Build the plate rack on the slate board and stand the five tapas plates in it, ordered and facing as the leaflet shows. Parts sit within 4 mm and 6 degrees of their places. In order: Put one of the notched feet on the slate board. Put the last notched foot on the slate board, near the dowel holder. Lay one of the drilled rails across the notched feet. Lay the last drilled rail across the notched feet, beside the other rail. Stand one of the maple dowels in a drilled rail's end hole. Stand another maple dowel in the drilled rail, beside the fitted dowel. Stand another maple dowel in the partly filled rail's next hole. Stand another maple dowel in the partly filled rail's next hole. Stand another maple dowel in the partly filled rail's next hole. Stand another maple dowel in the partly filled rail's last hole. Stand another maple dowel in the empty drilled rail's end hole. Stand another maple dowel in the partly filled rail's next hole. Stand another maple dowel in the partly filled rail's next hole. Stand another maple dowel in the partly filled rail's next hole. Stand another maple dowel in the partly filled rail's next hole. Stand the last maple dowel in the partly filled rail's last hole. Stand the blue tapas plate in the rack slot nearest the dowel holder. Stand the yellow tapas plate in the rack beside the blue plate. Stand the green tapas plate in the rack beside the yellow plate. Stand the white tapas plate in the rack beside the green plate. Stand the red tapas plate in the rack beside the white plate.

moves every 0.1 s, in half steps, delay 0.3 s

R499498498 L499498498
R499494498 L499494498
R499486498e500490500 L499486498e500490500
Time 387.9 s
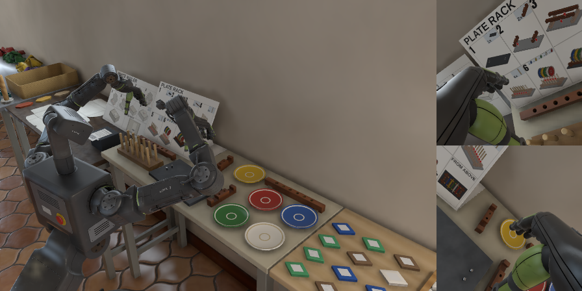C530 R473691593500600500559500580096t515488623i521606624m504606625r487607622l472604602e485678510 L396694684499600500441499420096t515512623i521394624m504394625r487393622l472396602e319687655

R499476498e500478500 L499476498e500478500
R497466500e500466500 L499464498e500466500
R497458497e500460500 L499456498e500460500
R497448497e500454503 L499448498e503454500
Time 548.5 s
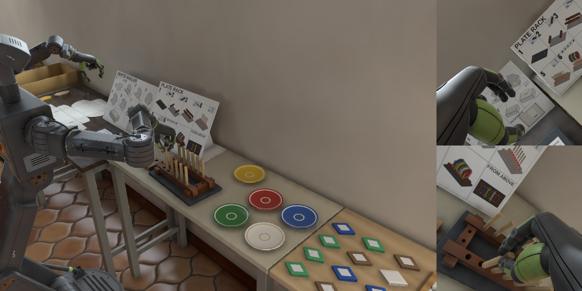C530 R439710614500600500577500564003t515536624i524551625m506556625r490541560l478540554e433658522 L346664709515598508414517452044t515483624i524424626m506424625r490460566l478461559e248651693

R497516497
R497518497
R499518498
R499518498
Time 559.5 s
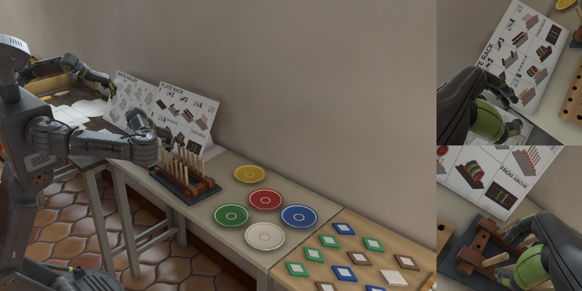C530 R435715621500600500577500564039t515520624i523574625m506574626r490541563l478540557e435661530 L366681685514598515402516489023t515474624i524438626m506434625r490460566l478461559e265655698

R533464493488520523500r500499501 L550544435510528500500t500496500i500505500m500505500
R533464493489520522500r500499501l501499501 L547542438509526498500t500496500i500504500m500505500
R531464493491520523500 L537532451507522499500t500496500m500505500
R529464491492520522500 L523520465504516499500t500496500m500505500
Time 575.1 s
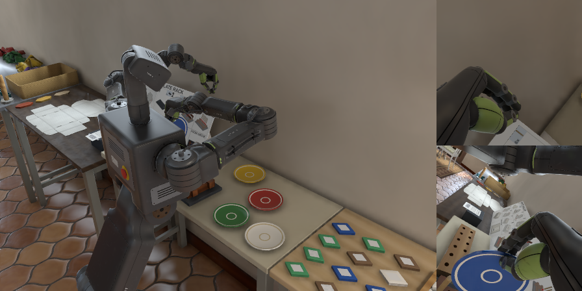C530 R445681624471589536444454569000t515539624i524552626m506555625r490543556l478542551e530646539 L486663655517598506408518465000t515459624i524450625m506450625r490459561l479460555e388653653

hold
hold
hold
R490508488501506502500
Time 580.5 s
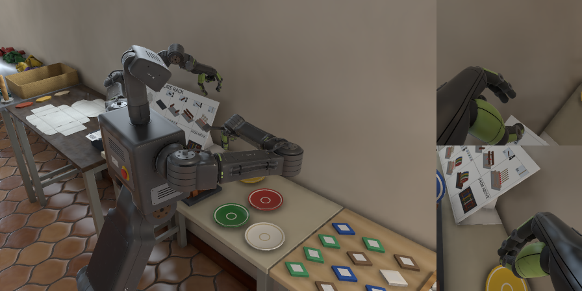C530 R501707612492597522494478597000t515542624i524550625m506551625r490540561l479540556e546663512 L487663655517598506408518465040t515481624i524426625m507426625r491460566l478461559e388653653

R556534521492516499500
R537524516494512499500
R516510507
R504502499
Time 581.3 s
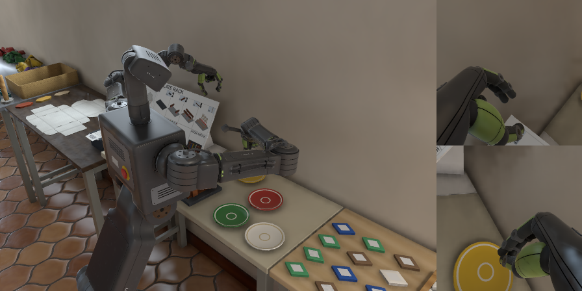C530 R524721619496599510517490598000t515542624i524550625m506551625r490541560l479541555e544666517 L486663655517598506408518465040t515481624i524426625m507426625r491459566l479461559e388653653

B485483517
B475472529
B468463537
B464458542
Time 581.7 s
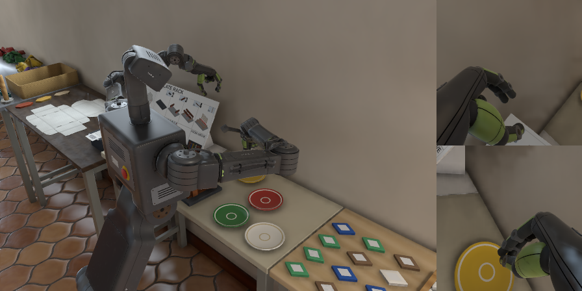C530 R522722619495599510515491598000t515542624i524550625m506551625r490541560l479541555e544666516 L485664655517598506408518464040t515481624i524426625m507426625r491459566l479461559e387653652

B464457543
L502502506498500501500 B466461540
B472468533
L502504509 B481478522
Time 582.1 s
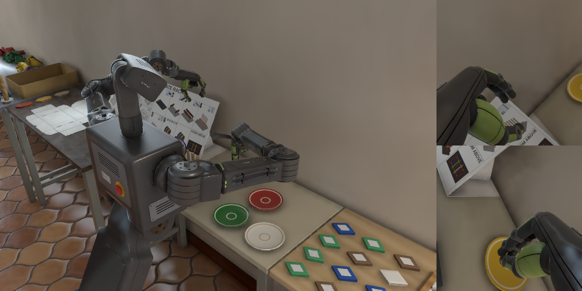C530 R509720605495599511504490599000t515542624i524550625m506551625r490541560l479541555e543666508 L468662635516598509413519454040t515481624i524426625m507426625r491459566l479461559e372652627

B492490511
hold
hold
hold
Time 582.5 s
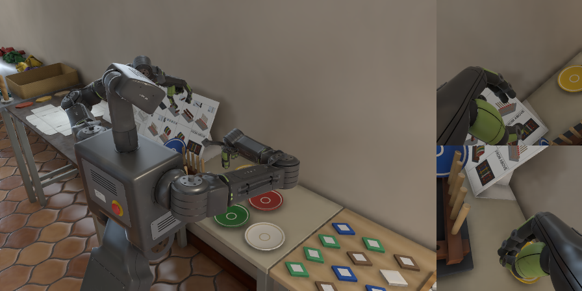C530 R501720596494599510496490599000t515542624i524550625m506551625r490541560l479541555e542666501 L457663622515598510417518447040t515481624i524426625m507426625r491459566l479461559e361653602

hold
hold
hold
hold
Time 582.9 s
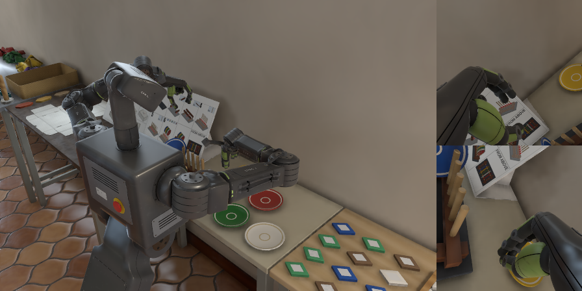C530 R501722598493599509495491599000t515542624i524550625m506551625r490541560l479541555e542666502 L457664625515599509417517446040t515481624i524426625m507426625r491459566l479461559e361653601

hold
hold
R517506504498506501500 L509508498497492503500
R536512509497512500500 L519518498495482507500
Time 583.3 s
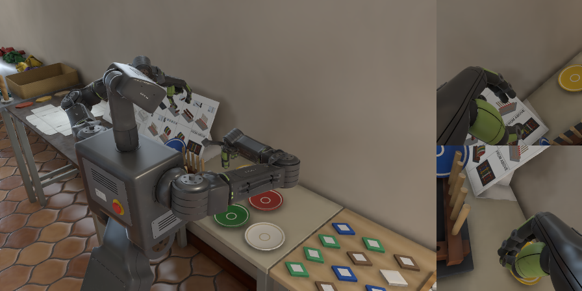C530 R501721597494599510495490599000t515542624i524550625m506551625r490541560l479541555e542666501 L457663623515598509417518447040t515481624i524426625m507426625r491459566l479461559e361653601

R557522515496518501500 L530530499490476510500
R569528521494522502500 L535536502488470510500
R576532526493526504500 L538542505488466510500
R577532527493526504500 L536542506488466510500
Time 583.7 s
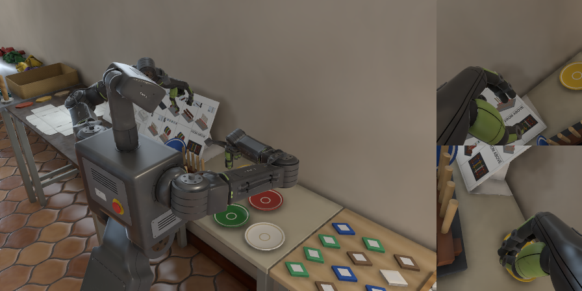C530 R506723599494599508501492600000t515542624i524550625m506551625r490541560l479541555e542667501 L459666624511599507422513439040t515481624i524426625m507426625r491459566l479461559e364653602

R573530525494524502500 L535540505485466510500
R567526522496522501500 L534540503484466508500
R552520516497518503500 L534540503485468507500
R537512511498514501500 L534542503484468506500
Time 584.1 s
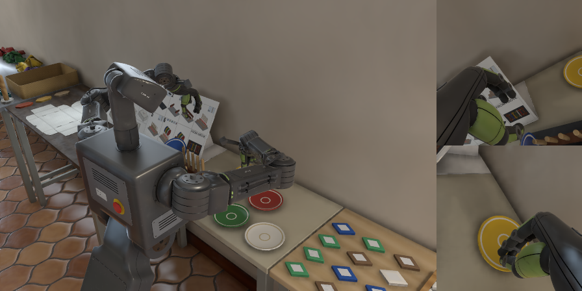C530 R522731604492600503520498598000t515542624i524550625m506551625r490541560l479541555e540669504 L467676625502600498439500421040t515481624i524426625m507426625r491459566l479461559e377654607

R518504503 L535542505484466506500
L535542505484466503500
R500498497 L534542503484468503500e552510501
L532542505483468501500e551510499
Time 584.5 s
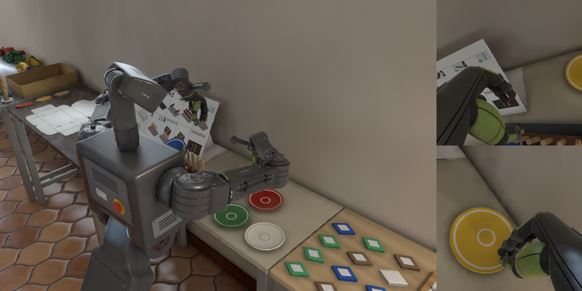C530 R533735608491600502532501595000t515542624i524550625m506551625r490541560l479541555e536671508 L474686626499599486461486409040t515481624i524426625m507426625r491459566l479461559e390656609

L534540506483466498500e550512498
L532544505483466498500
L532542505483468498500
L532544505483468498500
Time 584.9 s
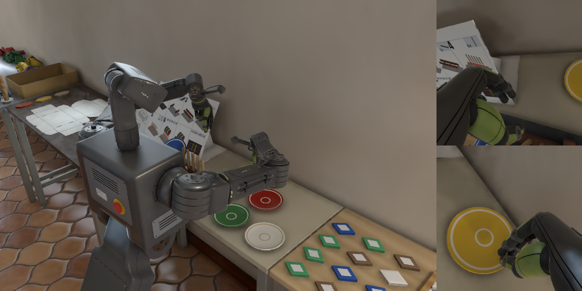C530 R533736608491600502532501595000t515542624i524550625m506551625r490541560l479541555e535672508 L482695628503596473485473405040t515481624i524426625m507426625r491459566l479461559e401658609

L534542503483466496500
L534542503484466493500
L532542505485466491500
L529544504485468491500
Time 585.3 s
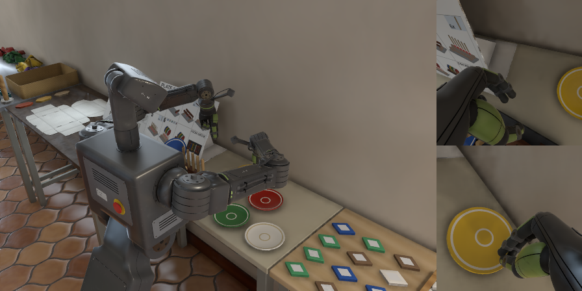C530 R533735608491600502532501595000t515542624i524550625m506551625r490541560l479541555e536672508 L490705629512592462508461408040t515481624i524426625m507426625r491459566l479461559e410662608

L531544503485468491500
L531544503487466490500
L531544503487466487500
L531544503487468487500
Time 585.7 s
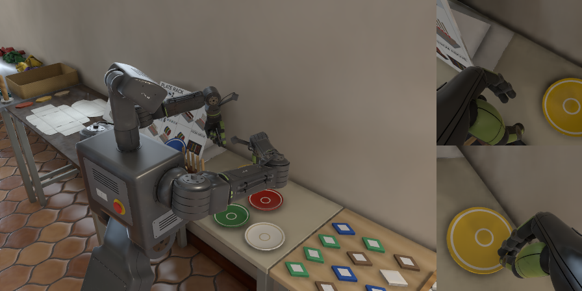C530 R533735608491600502532501595000t515542624i524550625m506551625r490541560l479541555e536672508 L497715630528585456527449419040t515481624i524426625m507426625r491459566l479461559e417668606

L531544500487468487500
L528542500490468488500
L521534501494474489500
L516522500495482491500
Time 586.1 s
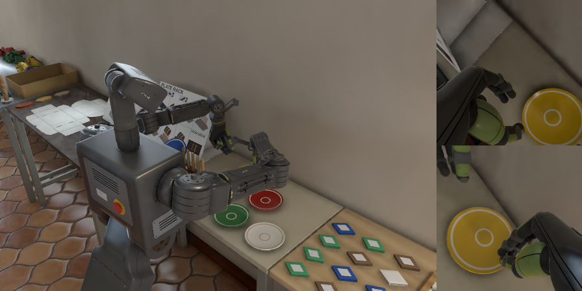C530 R533735608491600502532501595000t515542624i524550625m506551625r490541560l479541555e536672508 L505725631545577456541438433040t515481624i524426625m507426625r491459566l479461559e423673603

L507508499
hold
hold
R499518493 L503496487
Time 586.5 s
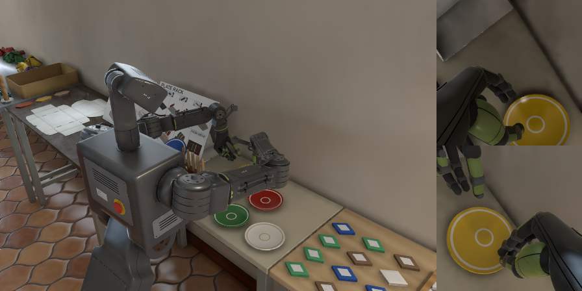C530 R533735608491600502532501595000t515542624i524550625m506551625r490541560l479541555e536672508 L510731632558571460547431445040t515481624i524426625m507426625r491459566l479461559e426678600

R500536490 L505496481
R498540488 L503496485
R499530493 L499496493
R501522494
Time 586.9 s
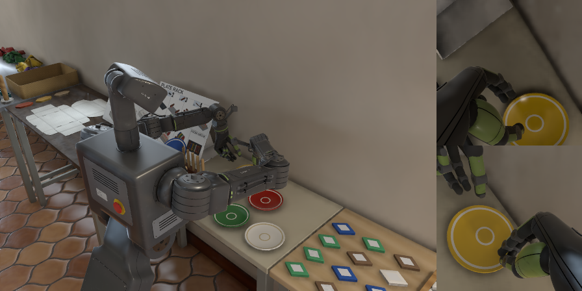C530 R533738607491600502532501595000t515542624i524550625m506551625r490541560l479541555e535672508 L511731631558571460547431445040t515481624i524426625m507426625r491459566l479461559e426679600

R501514494
R501514492
R501514492t501508497i499496498m500498499
Rt502513495i498494498m499495498r499501498l500500499
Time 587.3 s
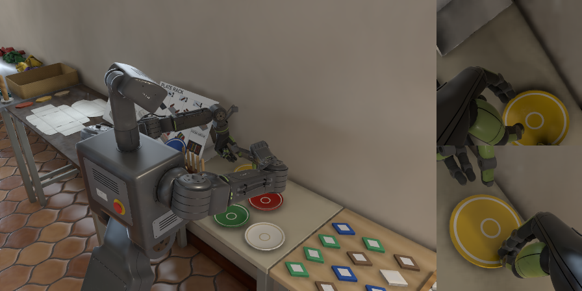C530 R533744607491600502532501595000t515542624i524550625m506550624r490541560l479541555e534676508 L511731630558571461547431445040t515481624i524426625m507426625r491459566l479461559e426679600

Rl500500498
Rr500501497
Rl500501498
Rm500496498r500501498 L500500497t500495500i500505500m500505500
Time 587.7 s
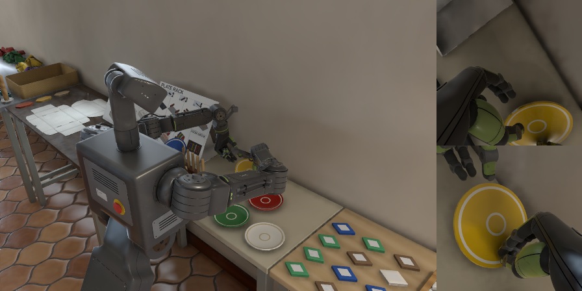C530 R533746606491600502532500595000t515543624i523550625m506550624r490542559l479541554e534677508 L511731630558571461547431445040t515481624i524426625m507426625r491459566l479461559e426679600

Rl500501499 L503508497494500499500
L509518495490500498500i500505500m500505500
Rr500500499l500500499 L514524491490500498500t500496500i500505500m500505500
L515524487i500505500m500505500
L516520484t500497500i500505500m500505500
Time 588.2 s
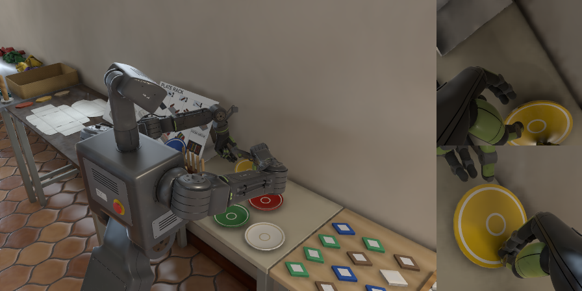C530 R533746606491600503532500595000t515543624i523549625m506550624r490543557l478542552e534677508 L511732630558571459547430446033t515478624i524430625m507429625r491459566l479461559e427679600

L513514487t500496500i500505500m500505500
L508508491500498500500t500496500i500505500m500505500
Lt500496500i500505500m500505500
Lt500496500i500505500m500505500
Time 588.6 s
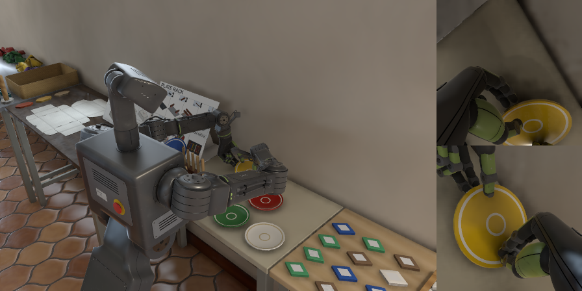C530 R533746606491600503532500595000t515543624i523549625m506550624r490543556l478542551e534677508 L515737628559568456546427449023t515474624i524436625m507435625r491459566l479461559e431681597

Lt500496500i500505500m500505500
Lt500496500i500506500m500505500
Lt500496500i500506500m500505500
Lt500496500m500505500
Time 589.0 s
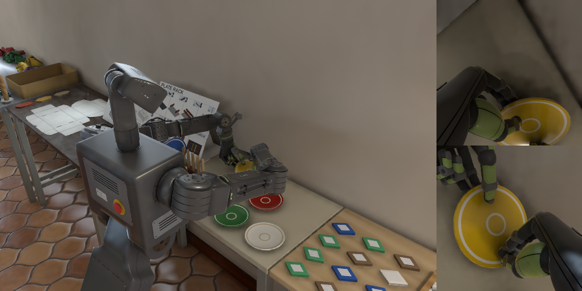C530 R533746606491600503532500595000t515543624i523549625m506550624r490543556l478542551e534677508 L516739627559568457546427449012t515469624i524442626m507442625r491459566l479461559e432681596

Lt500496500
Lt500497499i499503499m500502499r499500499
Lt501492497i498505498m499504497r499500497l500500498
R499500493 Lt501487495i498507497m499506496
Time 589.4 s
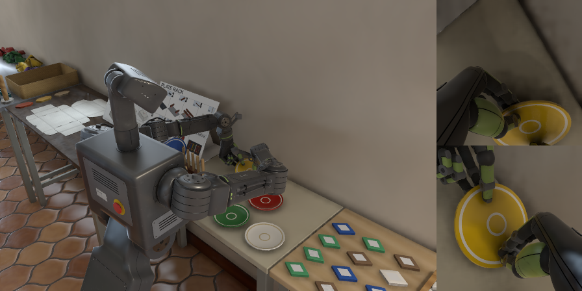C530 R533746606491600502532500595000t515543624i523549625m506550624r490543556l478542551e534677508 L516739627559568457546427449003t515465624i524448626m507447626r491459566l479461559e432681596

R506484485 Lr500500497l501500497
R511462473t501504499i500498499m500499500r499501499l500501499 Lt501487496i499507497r500500497
R520438458502504499500t501503499m501500500r500500501l501500501 L501488492508500504500l501499498e507490502
R521428444502508499500t501502499i500499499r500499503l501499502 L504480486516500507500m499506497r500500497l500500498e505484503
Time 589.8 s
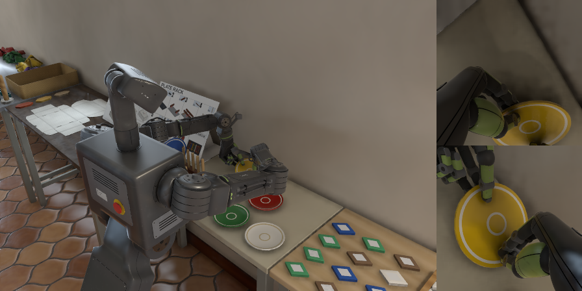C530 R533746606491600502532501595000t515543624i523550625m506550624r490543556l478542551e535677507 L516739627559568457546427449001t515464624i524449626m506448625r490460564l479461557e432681596

R525426433502510499500l501498503 L509474482525500511500
R525428427503512497500t500503499r500499503l501499503 L512470480530500514500r500499497l500500498
R525430427502514496500t500504499 L515466474534500516500
R525430427502514496500m499499499 L514466473532500517500r500499497l500499498
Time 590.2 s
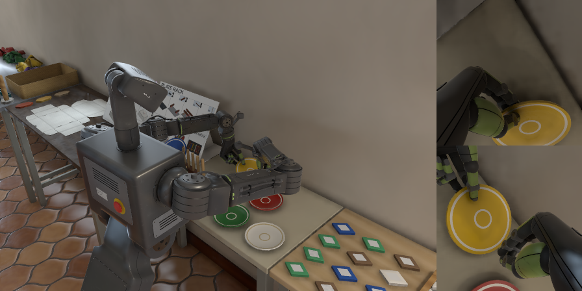C530 R538733596492600504536499593000t515542624i524550625m507551625r490542558l478541552e543671498 L517737626556573462549433444000t515464624i525449625m506448625r490460561l479460555e432680597

R525430427502512496500 L514466470532500517500
R525430427502512496500 L514462470532500517500
R524430428502514496500i499497499 L516454469531500519500i497507497r500499499l500499499
R524430428502514496500 L514446470531500519500
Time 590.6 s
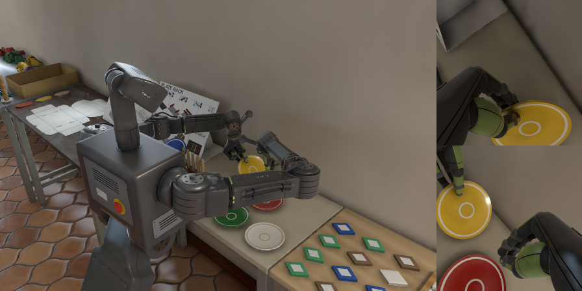C530 R544718581496600507545495589000t515542624i524551625m506551625r490542560l479541554e552663483 L519731622547587482556455430000t515464624i525449625m506448625r490459558l478460552e435676596

R524430428502514496500 L515438467532500517500
R524430428502514496500 L515428467531500519500t502487496i498507498r500499499e549458468
R524430428502512496500 L511416475526506515500e538452477
R525430430501512494500 L500410490520512509500e513450497
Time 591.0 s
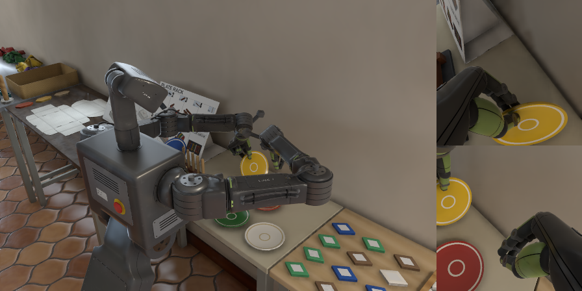C530 R550703566500600510553492584000t515542624i524550625m506551625r490542560l479541554e556656468 L523721616534594504560481422001t515464624i524449625m506448625r490458557l478459551e444671592

R524428431501514494500 L480418514507522502500e472458529
R522430433499514496500 L462428536495530497500e437462552
R521428434501512494500 L452426552491532495500
R521430434501512494500 L448424556490532498500
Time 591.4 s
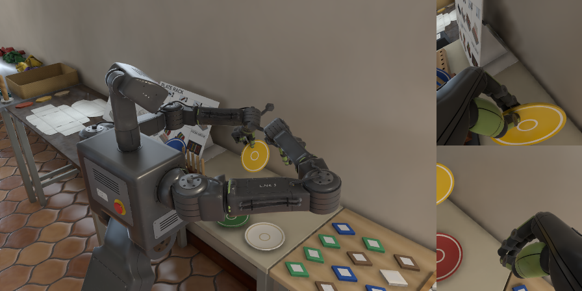C530 R555690552504599512560488579000t515542624i524550625m506551625r490542560l479541554e557650452 L525706612526595519557500418001t515465624i523450626m506448625r490457556l478459551e450661589

R524432431502514496500 L444424554494526505500
R525436433502512496500 L444432551499516508500
R518448446500510497500 L453452541503504510500
R510464465499506498500 L465470529505496509500t502486495m500505498
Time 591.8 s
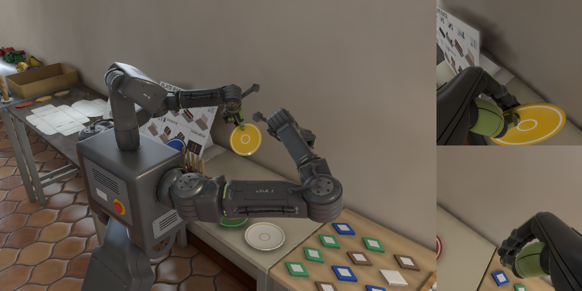C530 R561673536510599512568484572000t515542624i524550625m506551625r490542560l479541554e555646439 L514688624531595506535495406001t515465624i523450626m506448625r490457556l478459551e434653600

R506482485499504498500 L480486517505496506500
hold
R497498500
hold
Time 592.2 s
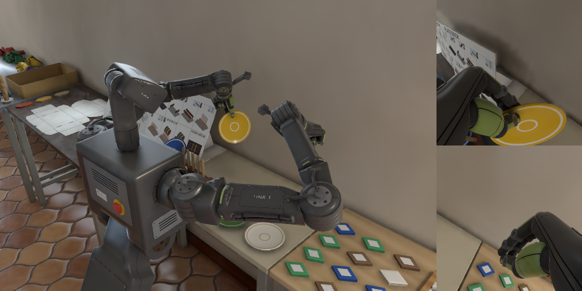C530 R565664526512599512572483567000t515542624i524550625m506551625r490542560l479541554e552644431 L506680632524597508532500405001t515465624i523450626m506448625r490457556l478459551e427648603

hold
hold
R494496499
R494496502 L496498501
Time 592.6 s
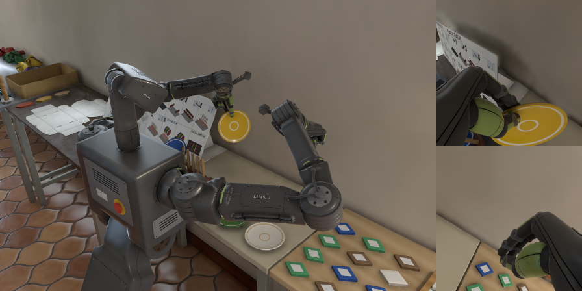C530 R565664526512599512573483567000t515542624i524550625m506551625r490542560l479541554e552644431 L506680632523597509533501405001t515464624i524449626m506448625r490457556l478459551e427647603

hold
hold
hold
B499500500
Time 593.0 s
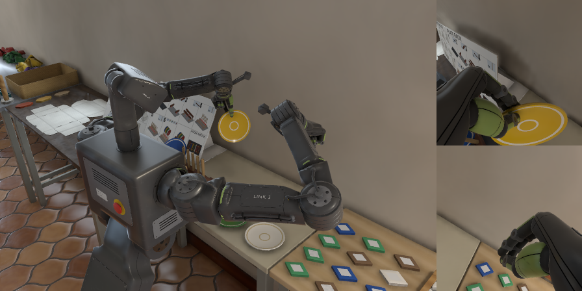C530 R565664526513599512573483567000t515542624i524550625m506551625r490542560l479541554e552644431 L505680632523597509533501405001t515464624i524449626m506448625r490457556l478459551e427647603

B494497504
B483492510
B471486518
B460481524
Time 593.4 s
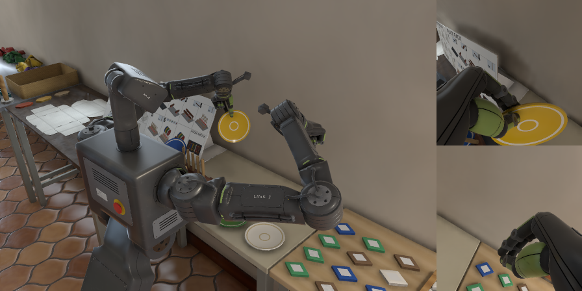C530 R565664526512599512573483567000t515542624i524550625m506551625r490542560l479541554e552644431 L505680632523597509533501405001t515464624i524449626m506448625r490457556l478459551e426647603

B452477529
L496494493500500500500 B446475532
B444473534
B444473534
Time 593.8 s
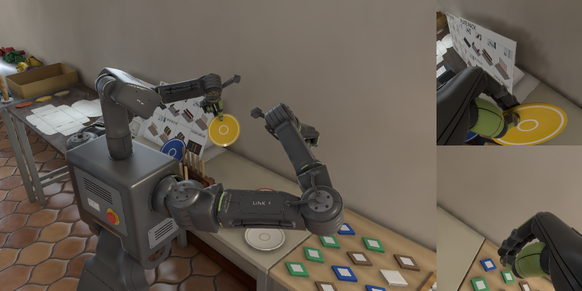C530 R557664519512599512568483571000t515542624i524550625m506551625r490542560l479541554e551644424 L492680622523597510538500408001t515464624i524449626m506448625r490457556l478459551e417647591

B447474532
R500500503 B452477529
B460481524
B470485518
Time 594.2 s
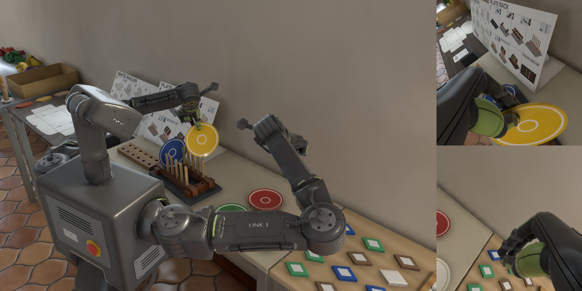C530 R546663505510598514561483577000t515542624i524550625m506551625r490542560l479541554e549644412 L470680601522597512548500412001t515464624i524449626m506448625r490457556l478459551e399647564

B481491512
hold
hold
hold
